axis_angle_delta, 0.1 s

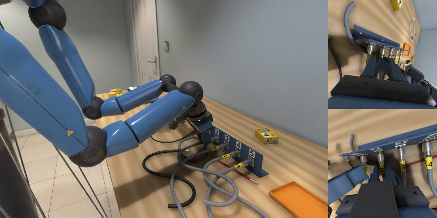R 584 28 899, 31 28 -91, 24 -95 -21, 22. L 585 77 933, 44 -59 -68, 17 -69 71, 36. Base. Camera 350 -590 1262, 13 93 -34, 99 -16 -5

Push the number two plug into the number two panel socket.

right position: -0.1 -0.1 -0.1; rotation: 0.36 -0.84 -0.41 1.2; gripper: 2.2
left position: 1.9 -1.5 -1.9; rotation: 0.14 0.74 -0.65 5.3; gripper: 2.5
base: 0.0 0.0 0.0
